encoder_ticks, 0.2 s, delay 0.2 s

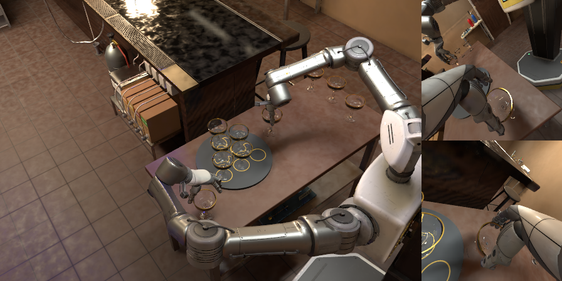R joints 100 52 -94 94 -108 89 -70, 656 -183 171, 0 0 -100, 68 -73 0, 81, tips 11 3 134, 25 99 135, 7 102 135, -11 99 131. L joints 81 75 -93 82 -39 73 82, 580 306 149, 0 0 -100, 29 96 0, 104, tips 9 9 133, 25 -111 135, 7 -111 136, -11 -111 131. Torso joints 615. Base. Camera -78 864 1368, 50 -46 -73, -72 -69 -5
3191,2636,983,3120,817,3056,1254,81,11,3,134,25,99,135,7,102,135,-11,99,131,2968,2897,990,2976,1610,2884,2976,104,9,9,133,25,-111,135,7,-111,136,-11,-111,131,615,0,0,2048

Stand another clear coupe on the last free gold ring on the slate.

3198,2507,1000,3098,834,3105,1349,67,10,18,134,24,92,136,7,97,135,-11,96,131,2968,2897,990,2976,1610,2883,2976,103,9,9,134,25,-111,135,7,-111,135,-11,-111,131,615,0,0,2048
